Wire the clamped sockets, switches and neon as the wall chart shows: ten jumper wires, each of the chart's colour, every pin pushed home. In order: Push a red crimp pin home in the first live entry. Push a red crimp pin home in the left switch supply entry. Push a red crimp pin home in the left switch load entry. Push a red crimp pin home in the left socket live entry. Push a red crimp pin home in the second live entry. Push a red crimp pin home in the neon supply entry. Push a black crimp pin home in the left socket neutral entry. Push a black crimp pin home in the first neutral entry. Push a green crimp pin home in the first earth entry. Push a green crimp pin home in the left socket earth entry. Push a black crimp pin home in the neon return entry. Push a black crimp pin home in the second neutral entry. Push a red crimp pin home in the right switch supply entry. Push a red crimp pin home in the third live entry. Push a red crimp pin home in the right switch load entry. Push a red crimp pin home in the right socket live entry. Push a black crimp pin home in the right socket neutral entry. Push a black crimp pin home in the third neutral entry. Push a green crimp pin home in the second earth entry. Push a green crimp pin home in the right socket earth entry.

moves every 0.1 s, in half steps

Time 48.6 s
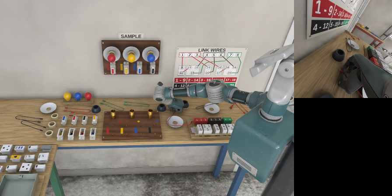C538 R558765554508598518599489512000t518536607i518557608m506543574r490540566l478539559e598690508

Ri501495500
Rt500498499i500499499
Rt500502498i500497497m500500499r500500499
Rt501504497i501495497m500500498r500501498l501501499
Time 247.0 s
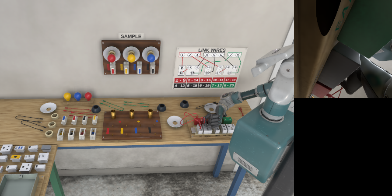C538 R590747508404518478522501403000t517539607i519553609m506545563r490543556l478542551e686684514

R504494501
R507496504
R507502504
R503506500
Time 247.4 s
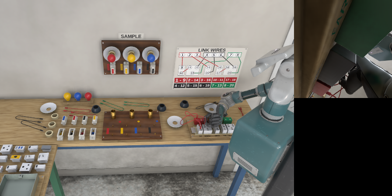C538 R591746509404518478522501402000t517539607i519553609m506545563r490543556l478542551e687683514

R500506497
hold
hold
hold
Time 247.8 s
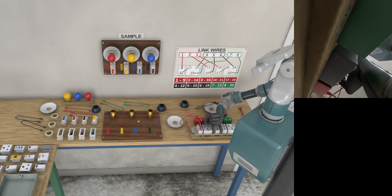C538 R591747509404518478522501403000t517539607i519553609m506545563r490543556l478542551e687683514

R497492497501500493500
R496482496503502486500
R493474496505502475500
R491476494507500465500
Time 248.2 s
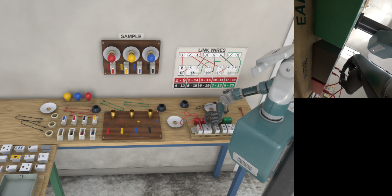C538 R590744509407531480522500402000t517539607i519553609m506545563r490543556l478542551e688680514

R490480496508500460500e496466510
R490488496508500463500
R491492497505500472500
R496496496503500480500
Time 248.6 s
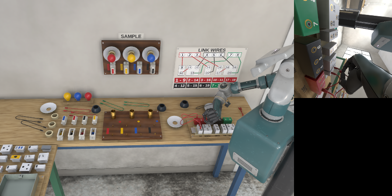C538 R589742509418553481522500402000t517539607i519553609m506545563r490543556l478542551e687674516

hold
R499498496
hold
R500498497501500499500
hold
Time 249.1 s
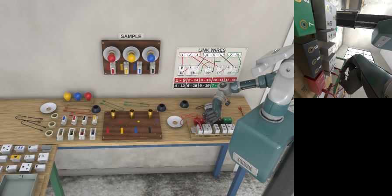C538 R589742509419555482522500402000t517539607i519553609m506545563r490543556l478542551e687674516

hold
hold
R500502497497500509500
R503504497496500518500
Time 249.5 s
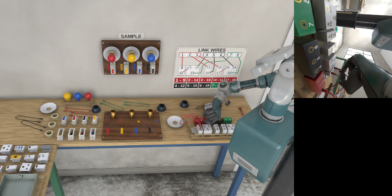C538 R589742509418554481522500402000t517539607i519553609m506545563r490543556l478542551e687674516

R506506497495500525500
R507506499495500531500
R507508499493500533500
R507510499493500533500
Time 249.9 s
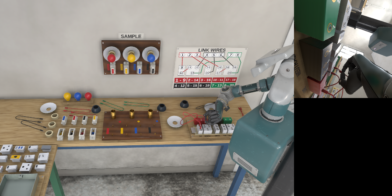C538 R590743509409535479522500402000t517539607i519553609m506545563r490543556l478542551e688678515

R504512499493500527500
R503512497494500520500
R501510499497500511500
R501510496500500506500
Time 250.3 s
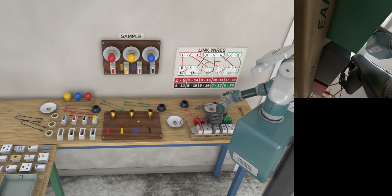C538 R591745509404520478522499402000t517539607i519553609m506545563r490543556l478542551e687682514

R500506497500500503500
hold
hold
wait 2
R500502497
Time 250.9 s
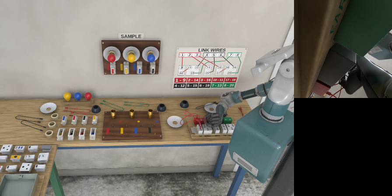C538 R591746509404518478522499402000t517539607i519553609m506545563r490543556l478542551e687683514

R500504497
R500508497
R500508497
hold
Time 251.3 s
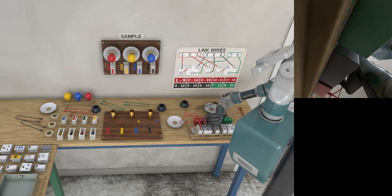C538 R591747509404518478522499402000t517539607i519553609m506545563r490543556l478542551e686684515

hold
R501500496
R501494496
R503494497
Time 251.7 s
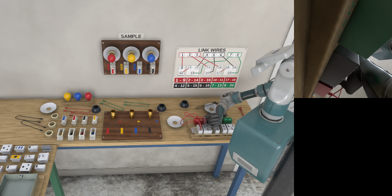C538 R591747509404518478522499402000t517539607i519553609m506545563r490543556l478542551e686683514

hold
R501502499t504524482i506475479m500501499
R499506499
R499506499
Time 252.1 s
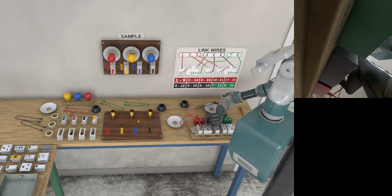C538 R591747509404518478522499402000t517539607i519553609m506545563r490543556l478542551e686683514

Rt505526479i507474476
Rt505527478i507473474
hold
hold
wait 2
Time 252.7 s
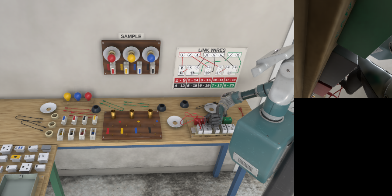C538 R591747509404518478522499402000t517539607i519553609m506546562r490543556l478542551e686684515

R500500497
R500496497
R499496496
R494498494
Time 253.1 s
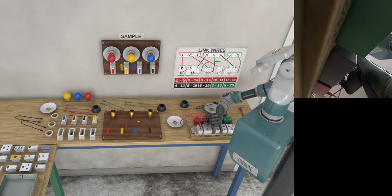C538 R591746509404518478522499402000t517539607i519553609m506546562r490543556l478542551e687683514

R496502493
R497506494
hold
hold
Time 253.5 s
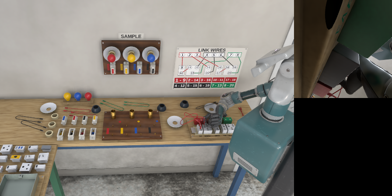C538 R590747509404518478522499402000t517539607i519553609m506546562r490543556l478542551e686684515

hold
R500500497
R501496499
R503496497
R503498497
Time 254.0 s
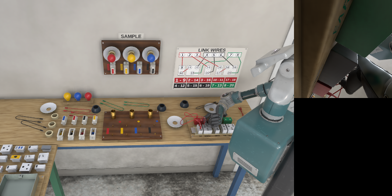C538 R590746509404518478522499402000t517539607i519553609m506546562r490543556l478542551e687683514

R503502497
R501506496
hold
R500504497
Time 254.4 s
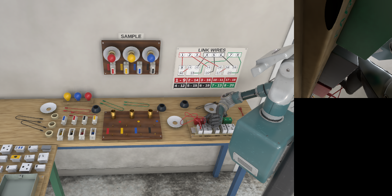C538 R591747509404518478522499402000t517539607i519553609m506546562r490543556l478542551e687684514

hold
hold
R500500497
R500496497
R499496499
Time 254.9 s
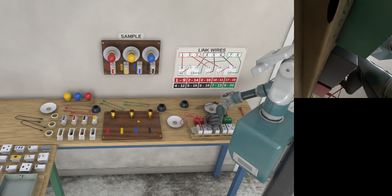C538 R591747509404518478522499402000t517539607i519553609m506546562r490543556l478542551e687683514

R497498500
R497502500
R499506499
hold
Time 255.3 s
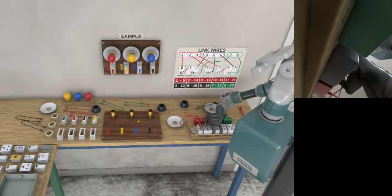C538 R590747509404518478522499402000t517539607i519553609m506546562r490543556l478542551e686684514

hold
hold
hold
R500508497
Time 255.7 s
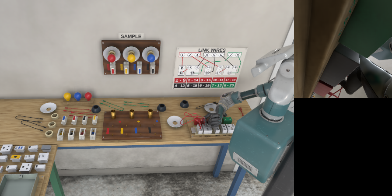C538 R590747509404518478522499402000t517539607i519553609m506546562r490543556l478542551e686684514

R500512497
hold
hold
hold
R500504497500500500500
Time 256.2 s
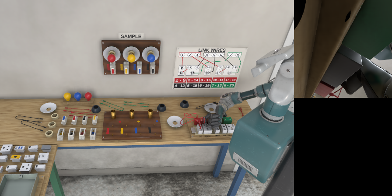C538 R590748509404518478522499402000t517539607i519553609m506546562r490543556l478542551e686684515

hold
hold
R500506497499500499500
hold
R500506497500500500500
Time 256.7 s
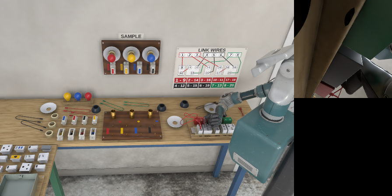C538 R590748509404518478522498403000t517539607i519553609m506546562r490543556l478542551e685685515

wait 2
R500502497
R500498497503500500500
R500496497
hold
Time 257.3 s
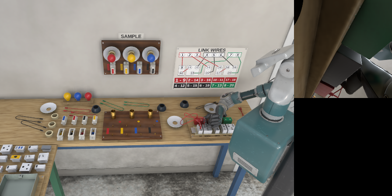C538 R591748509404518478522499403000t518539607i519553609m506546562r490543556l478542551e686684515

hold
R499502496
R499506496499500499500e489502506
R500506497499500499500
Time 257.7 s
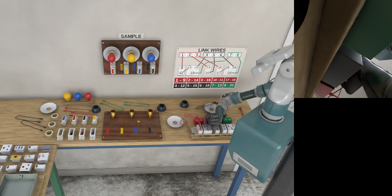C538 R590748509404518478522499402000t517539607i519553609m506546562r490543556l478542551e685684515

hold
hold
R500504497t502515491i503484489
R500502497500500497500t501500500i500499500
R499500499503500486500t500499500i500501500
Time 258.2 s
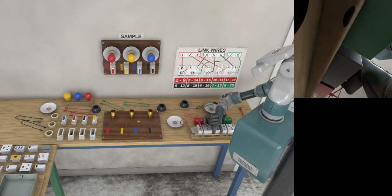C538 R591748509404518478522498403000t517538607i519553610m506546562r490543556l478542551e685684515

R499496499505500475500t500498499i499502500
R497492497508500460500t500498499i500502500
R497488497510500448500t500497500i500503500
R496486496511498438500i499505499m500499504r500498503l500498502
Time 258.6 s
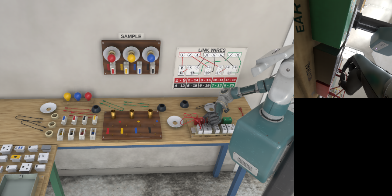C538 R590748509413545479522498402000t517535607i519556610m506546562r490543556l478542551e686678516

R496486496514498432500t500499500i499503499m500499506r500499503l500499503
R494488494514498429500i500501499m500500506r500498506l501498506e455456529
R493490496512498428500t500501499m500501504r500500504l500500504e437462533
R494492497512498428500m500501504r500499503l500500502e421464535
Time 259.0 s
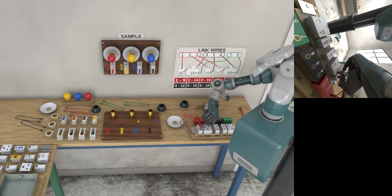C538 R591747509446583484523496403002t517535607i518559609m506545569r490541562l478540556e678669521

R494494497514500429500t500501500m500500502r500500502l500500502
R494496497514500438500m500500502r500500502
R496498496511498446500m500500502r500500502
R499498496508498460500r500500502l501500501
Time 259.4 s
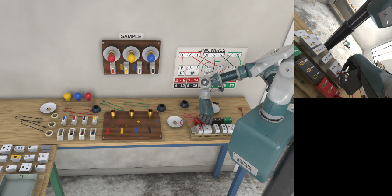C538 R591747510489599492522495403002t517535606i518559609m506545572r490541564l478540558e659664527

R499498496505500475500i500500499m500500501
R500500497503500486500m500499501r500499501
R500500497r500499501l500499501
Rm500499501
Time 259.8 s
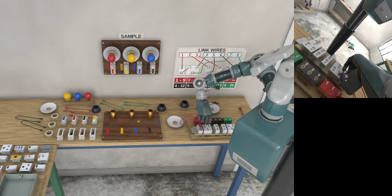C538 R592747510502600495522495403001t517535607i518559608m506544573r490540566l479540559e653663528

Rm500499501
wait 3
R500502497t500502500i500498500
R501504496t500504500i500495500
R501504496
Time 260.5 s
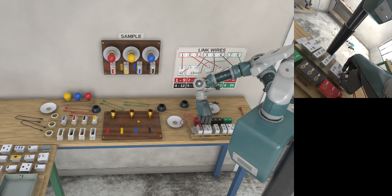C538 R592747509501600495522495403000t517538607i519556608m506543574r490540566l478539560e653663528

Ri500495500
Rt500503500i500495500
R500502497t500503500i501495500
R500504497t500504500i501495499
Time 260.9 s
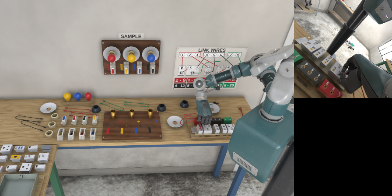C538 R592748509501600495522495403000t517540607i519552609m506543574r490540566l478539560e653663528

R499506499t500505499
R499512499t501505497i501495497
R500520497t503515490i503485489m500500498r500500498l501501498
R501524499t505523482i505478481m500500497r500500497
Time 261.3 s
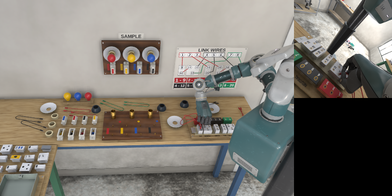C538 R592749509501600495522495403000t516541605i520550606m506543573r490540565l479539558e653664528

R501528499t506525480i506477480m500500497r500500497l501500497
R501528499m500500497r500500497l500500498
Rt506525481i506477481m500500497r500500497l500500498
Rm500500497r500500497l500500498
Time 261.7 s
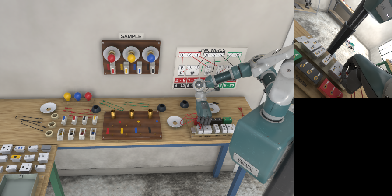C538 R591749509501600495522495403000t516542604i520551606m506544570r490540562l479540556e652664528

Rm500500497r500500497l501501498
Rm500500497l501501498
Rm500500497r500501497l500501498
R503530500m500500497l500500498
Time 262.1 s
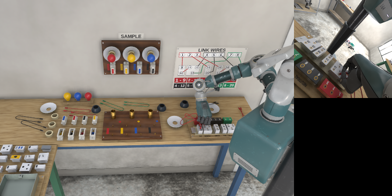C538 R591749509501600495522495403000t516542604i520551606m507544566r490540558l479541553e652664528

R503534500m500500497l500500498
Rm500501498r500501499l500501498
hold
Rm500501499r499501499
Rr499501499
Rr499501499
R503534500r500501499
R501534501
